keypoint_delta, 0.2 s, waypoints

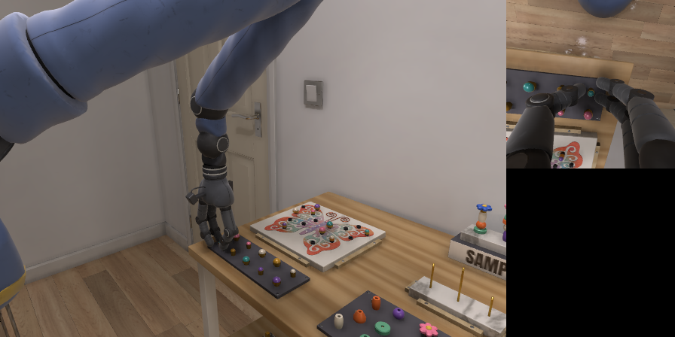R -107 481 855, -1 100 -1, -66 0 75, 16, tips 0 -20 177, 15 19 178, -15 18 178. Camera 512, -1 32 95, 100 4 0

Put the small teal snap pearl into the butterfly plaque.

R500500500495501506506501494t500505500i500495500m500496500
